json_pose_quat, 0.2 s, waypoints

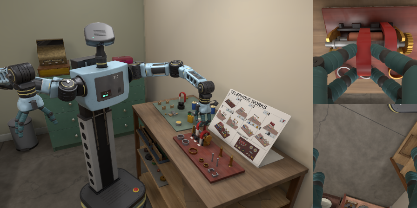R 250 -460 311, -1 1 -100, 0 100 1, 112, tips 19 -66 131, 19 66 131, -19 66 131, -19 -66 131. L 577 281 135, -3 1 -100, 89 -46 -3, 11, tips 19 12 130, 19 -15 130, -19 -14 130, -19 13 130. Base. Camera 1103 -671 735, -62 67 -41, 74 68 -1
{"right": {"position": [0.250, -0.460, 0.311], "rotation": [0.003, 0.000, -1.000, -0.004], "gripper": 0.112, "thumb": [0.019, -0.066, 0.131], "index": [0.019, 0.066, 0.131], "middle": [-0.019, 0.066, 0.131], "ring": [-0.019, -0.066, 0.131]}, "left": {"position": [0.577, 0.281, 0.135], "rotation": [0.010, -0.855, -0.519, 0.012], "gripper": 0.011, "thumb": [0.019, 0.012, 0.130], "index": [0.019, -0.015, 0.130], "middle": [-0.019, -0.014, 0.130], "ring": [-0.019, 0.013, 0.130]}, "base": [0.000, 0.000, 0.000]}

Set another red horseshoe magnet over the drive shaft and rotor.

{"right": {"position": [0.250, -0.459, 0.311]}, "left": {"position": [0.577, 0.281, 0.132], "rotation": [0.007, -0.855, -0.519, 0.010], "gripper": 0.000, "thumb": [0.019, -0.017, 0.112], "index": [0.019, 0.028, 0.097], "middle": [-0.019, 0.028, 0.097], "ring": [-0.019, -0.029, 0.097]}}
